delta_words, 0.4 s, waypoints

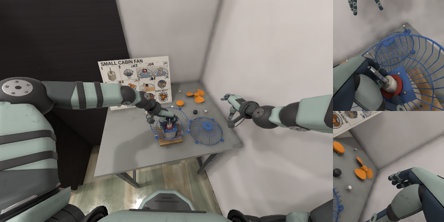R 288 390 362, 7 92 39, -15 -37 92, 81, tips 13 -10 103, 18 89 104, 3 89 105, -11 90 102. L 15 470 312, 12 96 -26, -91 0 -41, 29, tips 12 -11 91, 13 -68 92, 5 -37 58, -8 -35 51. Base. Camera 560, 0 75 66, 100 0 0

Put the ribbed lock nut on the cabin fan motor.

R right 0 L right 1 up 88 away 1 open 5t500503501i500497501m500500504r500501505
